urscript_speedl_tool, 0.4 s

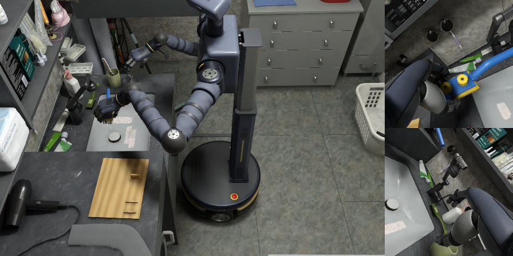R -364 1305 1519, -49 87 -8, -66 -43 -61, 72, tips 15 3 124, 24 90 125, 6 90 125, -10 40 66, -21 39 60. L -424 1215 1105, -21 98 7, 98 20 7, 41, tips 16 -19 124, 22 -75 125, 4 -75 125, -13 -72 122, -28 -72 110. Base. Camera 2323, -3 77 64, 100 3 0

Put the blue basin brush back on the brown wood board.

speedl(in_tool([0.000, 0.000, 0.000, 0.00, 0.00, 0.00]), a=5) # right
rq_move(64) # right
set_thumb([0.000, 0.000, 0.000]) # right
set_index([0.000, 0.000, 0.000]) # right
set_middle([0.000, 0.000, 0.000]) # right
set_ring([0.000, 0.000, 0.000]) # right
set_little([0.000, 0.000, 0.000]) # right
speedl(in_tool([-0.265, 0.019, -0.068, -0.18, 0.16, 0.08]), a=5) # left
rq_move(184) # left
set_thumb([-0.003, 0.000, 0.000]) # left
set_index([0.000, -0.001, -0.002]) # left
set_middle([0.000, 0.003, -0.001]) # left
set_ring([0.000, 0.000, 0.000]) # left
set_little([0.000, 0.000, 0.000]) # left
set_base([0.000, 0.000, 0.000])
